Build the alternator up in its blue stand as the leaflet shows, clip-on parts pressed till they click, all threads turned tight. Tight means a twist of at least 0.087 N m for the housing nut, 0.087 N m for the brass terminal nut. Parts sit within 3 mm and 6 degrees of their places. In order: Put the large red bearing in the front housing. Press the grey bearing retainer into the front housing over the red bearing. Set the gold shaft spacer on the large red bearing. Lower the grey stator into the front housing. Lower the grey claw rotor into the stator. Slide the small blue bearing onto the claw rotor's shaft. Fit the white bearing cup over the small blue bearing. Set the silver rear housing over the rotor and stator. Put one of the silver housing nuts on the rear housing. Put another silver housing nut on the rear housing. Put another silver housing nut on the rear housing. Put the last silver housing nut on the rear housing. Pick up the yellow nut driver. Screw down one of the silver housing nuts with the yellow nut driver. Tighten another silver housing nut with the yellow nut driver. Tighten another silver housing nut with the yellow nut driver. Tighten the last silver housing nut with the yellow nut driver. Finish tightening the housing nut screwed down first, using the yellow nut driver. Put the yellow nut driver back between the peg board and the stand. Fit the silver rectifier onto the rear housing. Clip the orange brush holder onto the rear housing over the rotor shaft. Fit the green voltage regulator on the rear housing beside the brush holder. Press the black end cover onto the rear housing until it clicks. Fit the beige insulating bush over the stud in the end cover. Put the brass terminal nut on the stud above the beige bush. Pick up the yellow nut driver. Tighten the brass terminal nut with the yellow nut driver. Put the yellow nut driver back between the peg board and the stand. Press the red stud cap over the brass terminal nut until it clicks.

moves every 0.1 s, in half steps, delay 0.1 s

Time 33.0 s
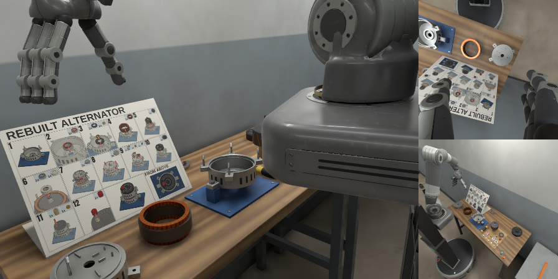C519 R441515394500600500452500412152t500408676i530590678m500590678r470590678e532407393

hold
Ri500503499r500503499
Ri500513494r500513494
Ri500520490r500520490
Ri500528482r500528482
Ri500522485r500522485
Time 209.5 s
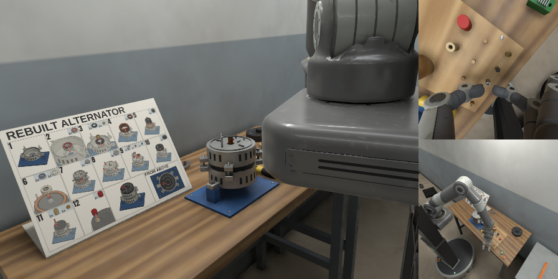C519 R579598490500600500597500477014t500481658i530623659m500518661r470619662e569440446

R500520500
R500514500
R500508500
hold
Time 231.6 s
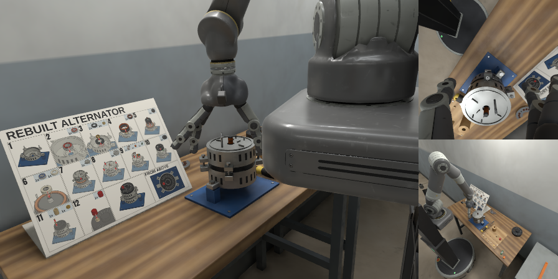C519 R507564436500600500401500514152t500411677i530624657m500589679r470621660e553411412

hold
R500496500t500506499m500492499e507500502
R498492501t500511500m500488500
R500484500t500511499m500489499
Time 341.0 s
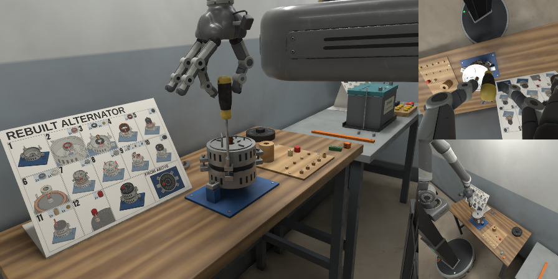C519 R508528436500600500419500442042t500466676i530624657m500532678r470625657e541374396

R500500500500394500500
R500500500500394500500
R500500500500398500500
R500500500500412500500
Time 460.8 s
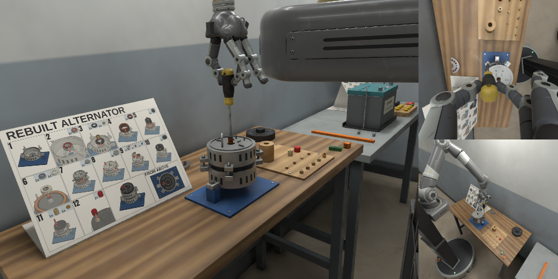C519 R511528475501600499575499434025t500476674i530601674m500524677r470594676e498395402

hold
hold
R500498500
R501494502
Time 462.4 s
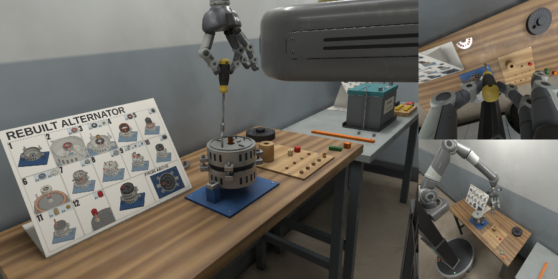C519 R509523500500600499588500548025t500477673i530601674m500525678r470594676e511396420

R497508535502452499500
R499506521502470499500
R499504511501484502500
hold
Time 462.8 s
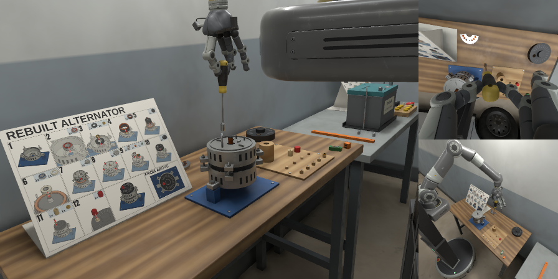C519 R508525508500600500563500578025t500477673i530601674m500525678r470594676e514400427

R500502500
R499500498502502499500
hold
hold
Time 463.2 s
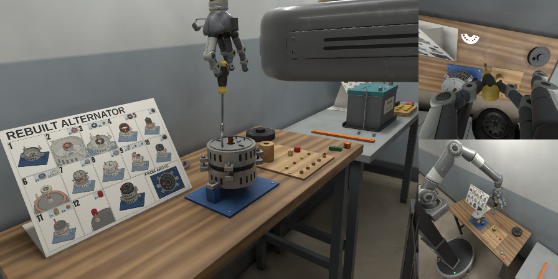C519 R508526508500600500561500579025t500477673i530601674m500525678r470594676e515400427

hold
hold
R500502500
R500512500e499516503
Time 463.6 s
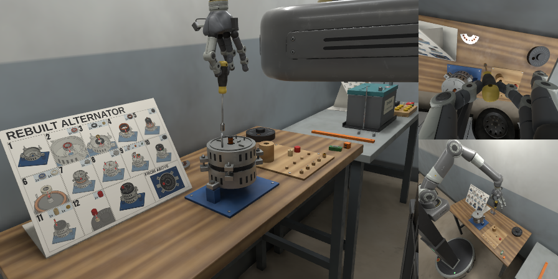C519 R508526508500600500561500579025t500477673i530601674m500525678r470594676e515400427

R500528500e500532500
R500540500e500542500
R500548500e499546504
R500550500e499546504
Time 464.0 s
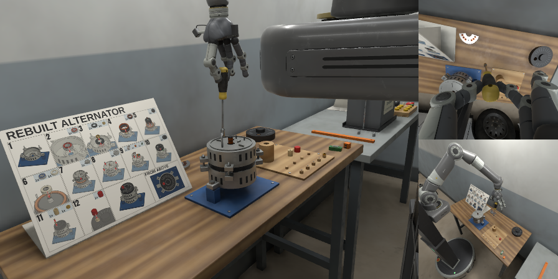C519 R508532508500600500561500579025t500477673i530601674m500525678r470594676e514406427

R500548500e499544503
R500540500e500540500
R499536498e500538500
R499534498e502538499
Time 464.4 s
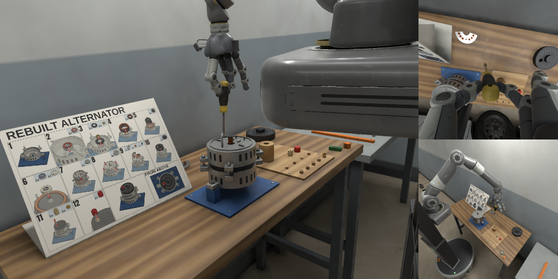C519 R508542508500600500561500579025t500477673i530601674m500525678r470594676e514416428

R500538500e500540500
R500538500e500540500
R500538500e500540500
R500530500e501536497
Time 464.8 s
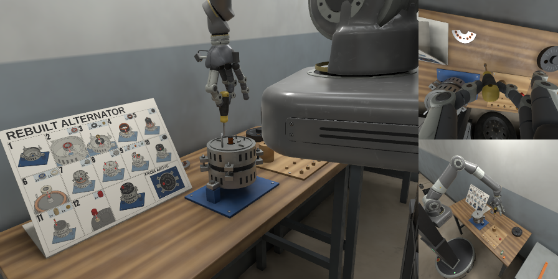C519 R508551508500600500561500579025t500477673i530601674m500525678r470594676e514425428

R500516500m500453476e503526495
R500504500
hold
hold
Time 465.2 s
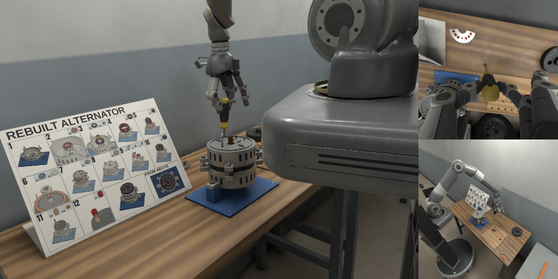C519 R508555508500600500561500579025t500477673i530601674m500525678r470594676e515430427

hold
hold
R501510497
R502520499
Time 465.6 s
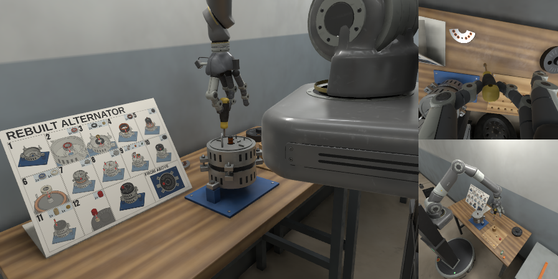C519 R508556508500600500561500579025t500478673i530601674m500525678r470594676e515430427

R500514500
R499506498
hold
hold
Rt500527487i500506496m500455478
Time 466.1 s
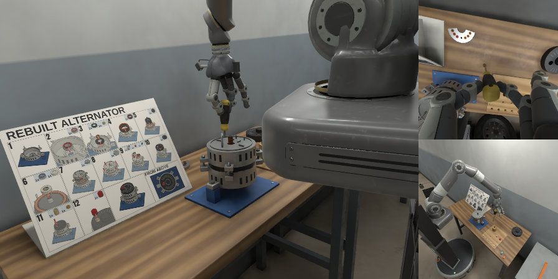C519 R508557508500600501561499579024t500478673i530601674m500526678r470594676e514431428

Rt500522491i500505497m500462484r500498501
Rt500517494i500504497m500470489r500497502
R504508494501500502500t500511496m500479493
R510508486503500503500t500507498i500504498m500484495r500499501
R522508476507500508500t500505499m500487496r500501500
R529510467512500511500t500503500i500506496m500488497r500502499
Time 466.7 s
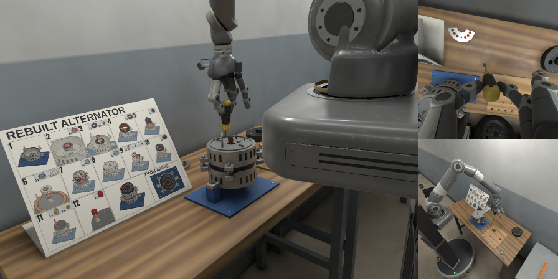C519 R511557506497600504561499579026t500477673i530604673m500527678r470592678e517427425

R538514460515498514500t500503500m500489497
R540518455516498516500t500502500i500500499m500490498
R540522455516500518500t500502500i500498501m500491498r500502499
R539522458518500517500i500497501m500492498r500503498
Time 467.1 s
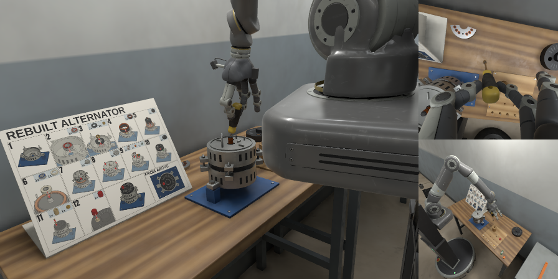C519 R518559498487598515560496580027t500476674i530605671m500526678r470594677e526420422

R536520463515500514500i500496502m500493498r500505498e569478499
R530520469513500513500t500502500i500498501r500505498e558488504
R524518477512498511500i500498501r500505498e565494506
R525516479511498509500i500500499m500494498r500504498e568498507
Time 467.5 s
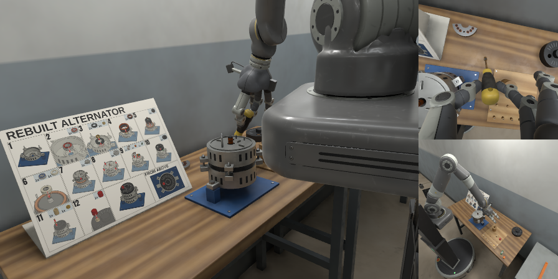C519 R525564491477594526561494579028t500475675i530602673m500526678r470599674e542415421

R521514481509500508500i500501499e559502508
R517514482507500508500r500503498e549504509
R517516482507498508500i500502499m500495499e535506510
R524520482509498508500i500502499r500502499e513510515
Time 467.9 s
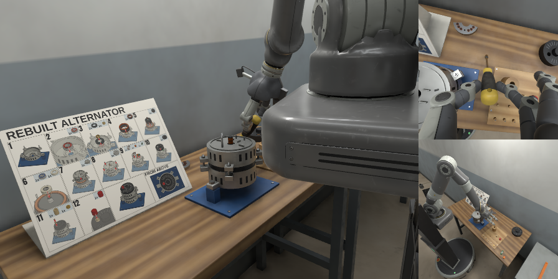C519 R530567487471590532561492579028t500474675i530603672m500525678r470602673e555415423

R529528478511500509500r500502499e499516521
R531532477511500507500
R533538479508500504500
R532542481503500503500
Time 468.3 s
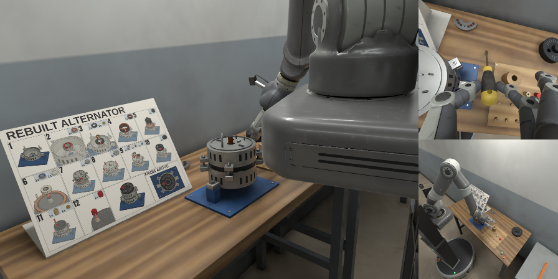C519 R536573483466586538561490579028t500474675i530604672m500526678r470604672e556419427

R530546482
R529546484
R525546486e515540539
R522544489
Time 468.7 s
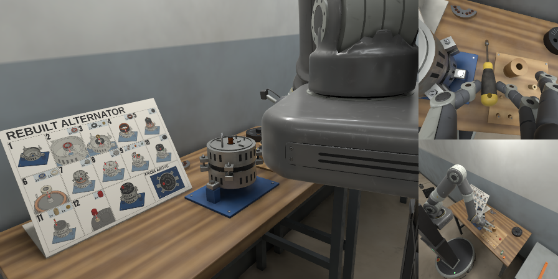C519 R543584479465585538561490579028t500474675i530604672m500526678r470604671e558426436

R518542492
R513538494
R509532495
R506528494502502499500
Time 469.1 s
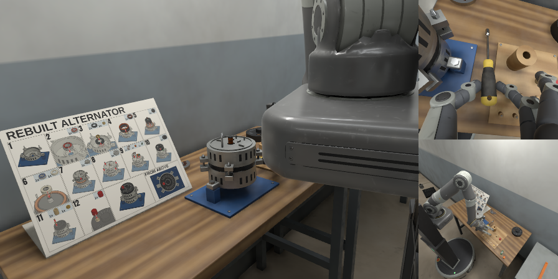C519 R546593477465585538561490579028t500474675i530604672m500526678r470604671e560435444

R503528491500506500500
R499526490500508500500e495526518
R495522491500506500500
R497518490500506500500
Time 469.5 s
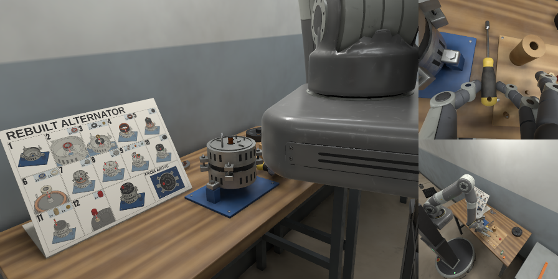C519 R546599475466585540564490576028t500474675i530604672m500526678r470604671e560441449

R498512494
R498508494499502498500
hold
hold
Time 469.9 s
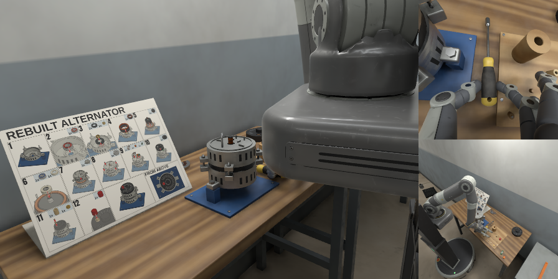C519 R546601474468585541566489575029t500474675i530604672m500526678r470604671e558444451

hold
Rt500502499m500496499
R499504498t500501500m500499500
Rt500498500m500501500
Rt500497500m500503500
Rt500496500m500504500
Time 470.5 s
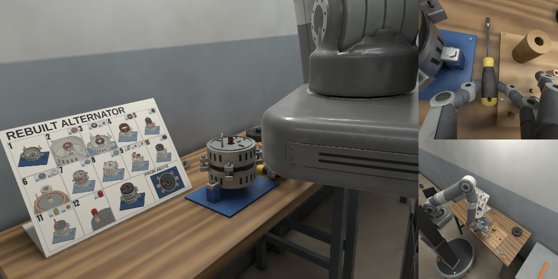C519 R546601474468585541566489575030t500474675i530604672m500527678r470604671e557444451

Rt500496500m500504500
Rm500505501
Rm500505501
Rm500506501
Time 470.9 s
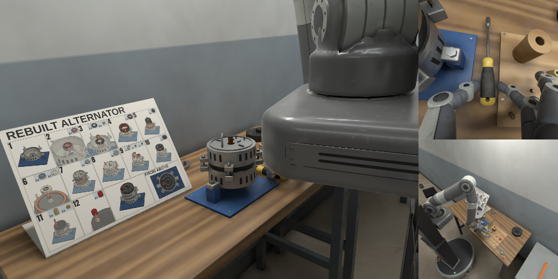C519 R546601474468585541566489575035t500470675i530604672m500528677r470604671e557444451

hold
R500500500t500498500m500506502
R500498500
R500488500t500498500
R500474500
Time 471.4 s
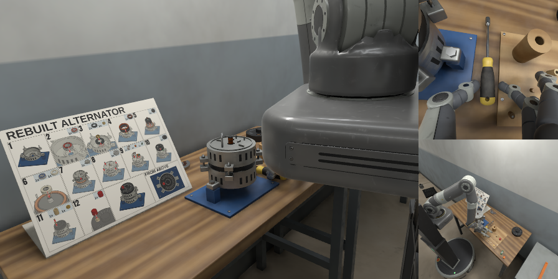C519 R546601474468585541566489575040t500470675i530604672m500533679r470604671e557444451

R499458498i500507496m500498499r500507496
R499442498i500513492m500497499r500513491e511442456
R501432502t500499501i500515490m500497499r500515489e516432444
R500428500i500513490r500513490e511432437
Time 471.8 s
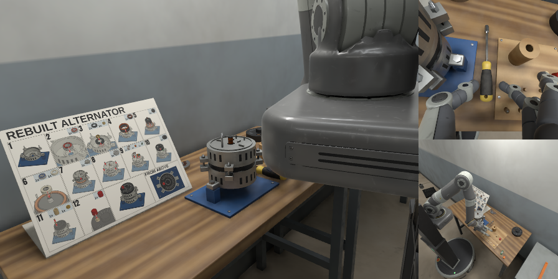C519 R546592474468585541566489574041t500468675i530610668m500533679r470610668e558435444

R500426500i500508493r500509493e509434430
R500426500i500505495m500499500e509438425
R500428500i500503497e509444425
R500432500r500501499e509450425
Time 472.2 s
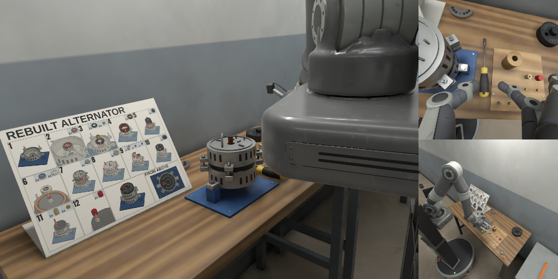C519 R546575474468585541566489574041t500467676i530622659m500531678r470623658e560419428

R499442503
R498460501
R500478500501500502500i500501500
R500492500
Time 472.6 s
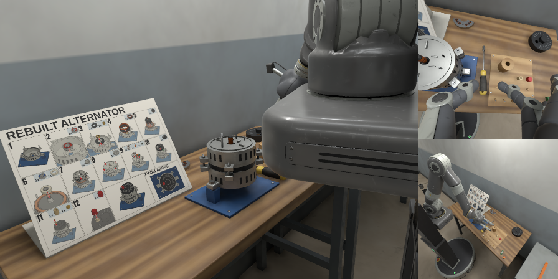C519 R546563474468585541566489574040t500467676i530624657m500531678r470624657e561410414

hold
hold
Rt500498501i500498502m500502501r500499501
Rt500484505i500491507m500515504r500492507
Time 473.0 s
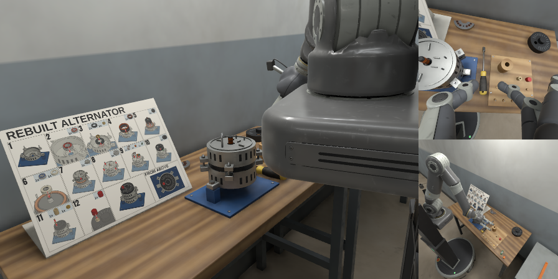C519 R546562474467585541566489574040t500467676i530625657m500531678r470624657e561410413

Rt500463505i500480514m500530504r500480514
Rt500449501i500476516m500549501r500471518
Rt500454496i500474514m500546496r500474515
hold
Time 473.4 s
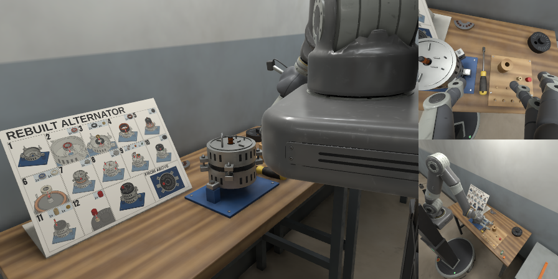C519 R546562474467585541566489574116t500430682i530604671m500569683r470602672e561410413

Rt500483495
Rt500492497r500497501
Rt500497498
R500498500t500507499i500492500m500493500r500492500
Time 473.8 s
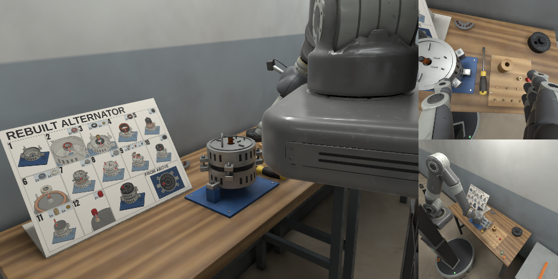C519 R546562474467585541566489574152t500408676i530591678m500590678r470591678e561410413

Rt500512500i500487501m500488500r500488500
R500494500t500511500i500488500m500489500r500489500
R500488500t500509499i500489499m500490499r500489499
R500484500t500507499i500489499m500489499r500489499
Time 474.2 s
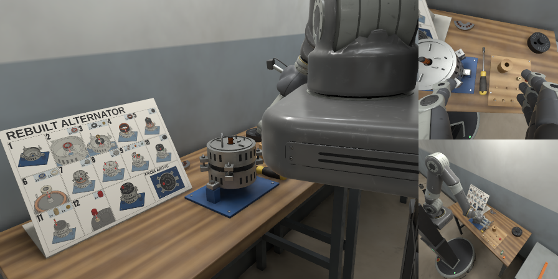C519 R546560474467585541566489574136t500419676i530577679m500578679r470578678e561409412

R498480501t500507500i500489500m500489500r500489500
R494476502499502498500t500507500i500487500m500488500r500488500
R489478504497506499500t500507500i500487500m500487500r500487500
R479482507496510499500t500508500i500488500m500488500r500488500
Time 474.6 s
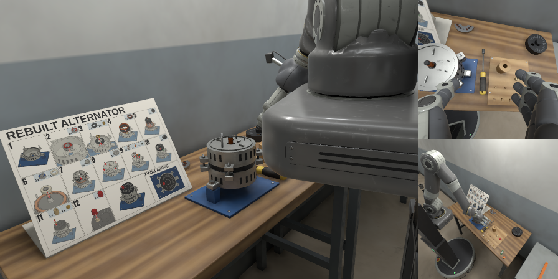C519 R545556474469586541567489573114t500427676i530563678m500564678r470564678e560407407

R472488511495514497500t500509499i500488500m500488500r500488500
R463496516494518496500t500509499i500487500m500488500r500488500
R456508519492520494500t500510500i500488500m500488500r500488500
R450516521490524495500t500511500i500488500m500488500r500488500
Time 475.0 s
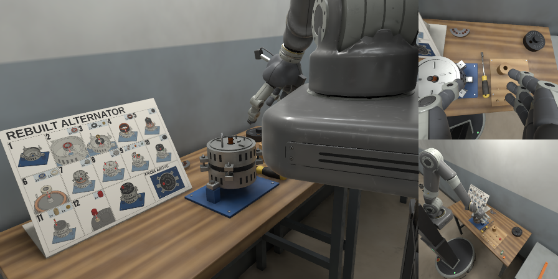C519 R538554477475588541575491565090t500436676i530548678m500549678r470550678e556405404

R444520522490528495500t500512500i500488500m500488500r500488500
R440522524490528495500t500511500i500488500m500488500r500488500
R440524524490528495500t500512500i500488500m500488500r500488500
R441524526488530495500t500512500i500489500m500488500r500488500
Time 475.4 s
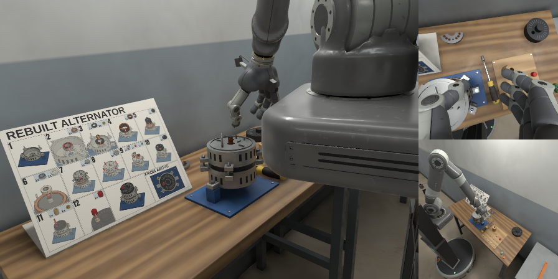C519 R524560483488592537588493546061t500450676i530533678m500534678r470534678e547410412

R440524524489530497500t500512500i500495500m500495500r500495500e477528545
R442524523489528499500t500512500i500496500m500495500r500495500e467530542
R438524524489528499500t500512500r500497500
R441524526489528499500t500512500
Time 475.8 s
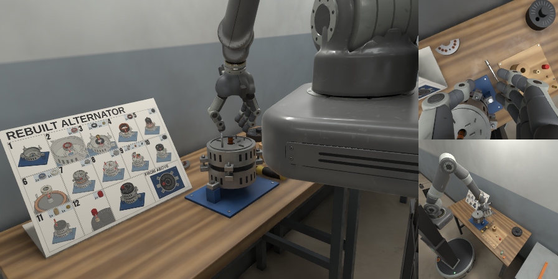C519 R513565487497595530596495528042t500461676i530527678m500527678r470527678e544415420

R443524525489528499500t500503500i500498500m500498500
R440524524487528500500t500511496i500493498m500493498r500493498
R440526524488528502500t500502500i500499500m500499500r500499500e488548552
R443526525489530504500t500511497i500496499m500496499r500496499e499552555
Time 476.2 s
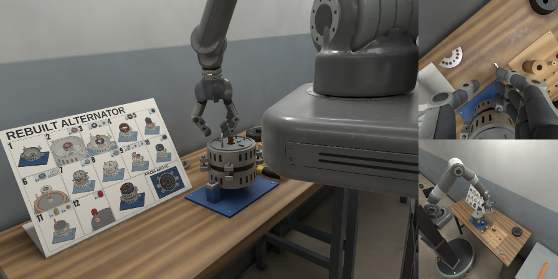C519 R500571492503598521600496506028t500471675i530522677m500522677r470523677e537423431

R445526526490530503500t500499502i500503501m500503501r500503501e503556554
R443526525490528503500t500502500i500500501m500500499r500499500e503560554
R443526525489528506500t500497502i500503501m500503501r500503501e502564552
R445526524489528506500e503566547
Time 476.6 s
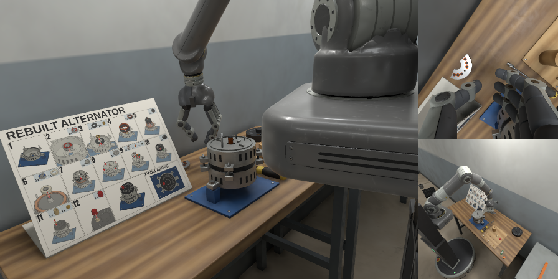C519 R487577497504599511599497483025t500474675i530523678m500523677r470523678e537436443

R449526523491526505500t500499501e504570545
R452528520493524504500e504568539
R457532518494522506500e500564534
R467532515496516506500e500556527
